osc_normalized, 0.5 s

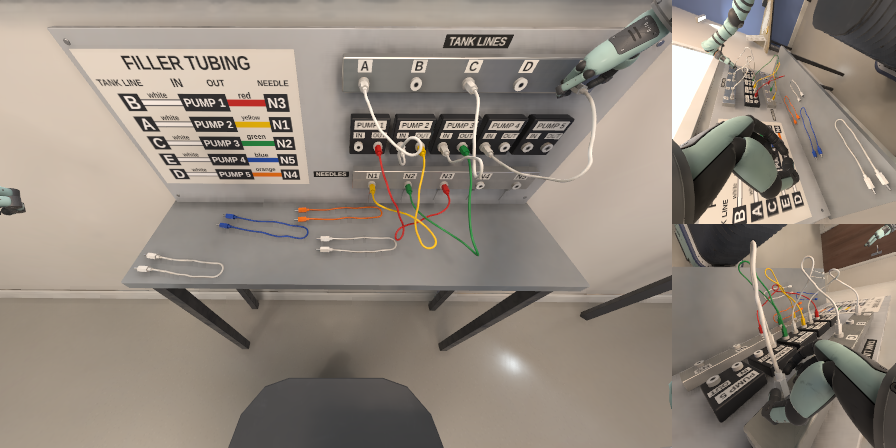R 605 -451 1207, 51 -26 -82, -7 94 -34, 14, tips 16 20 91, 15 57 92, 5 37 57. L 345 442 1149, 45 12 -88, -25 97 0, 0, tips 15 -30 90, 16 -48 92, 6 -37 63. Base. Head 0 43. Camera 138 1 1370, 64 0 -77, 0 -100 0

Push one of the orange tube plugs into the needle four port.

[-0.355, 0.050, 0.180, 0.035, -0.001, -0.031, 0.87, 0.000, 0.037, 0.005, 0.002, -0.044, 0.000, 0.000, -0.005, 0.018, 0.002, 0.001, -0.001, 0.000, 0.000, 0.000, 1.00, 0.000, 0.000, 0.000, 0.000, 0.000, 0.000, 0.000, 0.000, 0.000, 0.000, 0.000, 0.000, 0.000, 0.000]
